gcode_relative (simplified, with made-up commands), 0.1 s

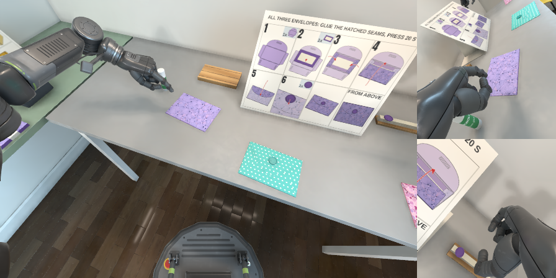R 531 -625 156, 3 -2 -100, 98 -21 4, 22, tips 17 21 107, 17 72 107, 6 43 74, -10 41 66, -21 39 60. L 615 193 72, -1 -21 -98, 0 98 -21, 0, tips 32 -78 95, 29 -110 121, 6 -40 64, -10 -37 59, -22 -37 55. Base. Head 0 49. Camera 151 8 492, 53 -1 -85, 0 -100 1

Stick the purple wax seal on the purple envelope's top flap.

T1 G91 G1 X-0.5 Y-2.6 Z-1.4 A0.2 B-0.1 C0.0 S22.1
T2 G91 G1 X-0.6 Y-2.3 Z0.9 A0.2 B-0.1 C0.0 S0.0
M100 (base) -0.3 -0.9 -0.1
